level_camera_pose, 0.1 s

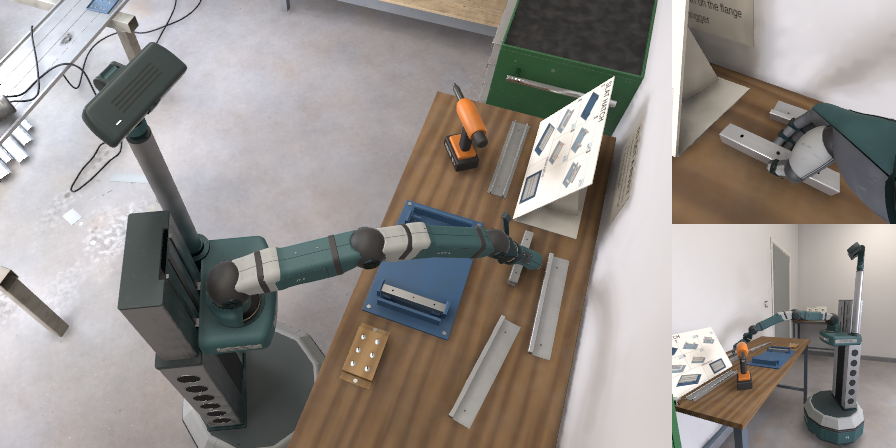R 496 1518 819, 8 88 46, 91 12 -40, 20, tips 15 27 124, 23 61 125, 6 62 125. Base. Camera 1542, -3 85 53, 100 3 0
R624880455508588546591512460020t500500500i500500500m500500500 B500500500

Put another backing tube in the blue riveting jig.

R624876455508588546591512460005t502522493i498489496m499488495
